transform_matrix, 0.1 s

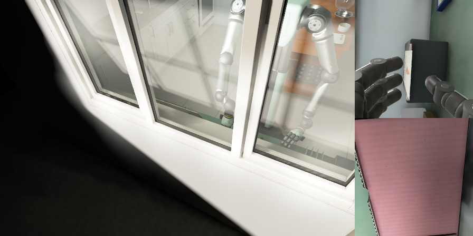R 595 -6 110, 7 1 -100, 99 11 7, 126, tips 0 -87 139, 23 85 141, 0 85 141, -23 85 141. L 479 352 76, 97 -20 -14, -14 0 -99, 28, tips 0 24 145, 23 -22 146, 0 -22 147, -23 -22 146. Base. Camera 1530 461 1365, -49 -48 -72, -61 79 -11
right matrix: -0.106 0.992 0.071 0.595 0.994 0.105 0.013 -0.006 0.005 0.072 -0.997 0.110; gripper: 0.126; thumb: 0.000 -0.087 0.139; index: 0.023 0.085 0.141; middle: 0.000 0.085 0.141; ring: -0.023 0.085 0.141
left matrix: -0.195 -0.144 0.970 0.479 -0.980 -0.003 -0.197 0.352 0.032 -0.990 -0.140 0.076; gripper: 0.028; thumb: 0.000 0.024 0.145; index: 0.023 -0.022 0.146; middle: 0.000 -0.022 0.147; ring: -0.023 -0.022 0.146
base: 0.000 0.000 0.000

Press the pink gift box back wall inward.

right matrix: -0.106 0.992 0.070 0.595 0.994 0.105 0.013 -0.006 0.005 0.071 -0.997 0.110; thumb: 0.000 -0.088 0.138; index: 0.023 0.086 0.141; middle: 0.000 0.086 0.141
left matrix: -0.195 -0.143 0.970 0.479 -0.980 -0.003 -0.197 0.352 0.032 -0.990 -0.140 0.076
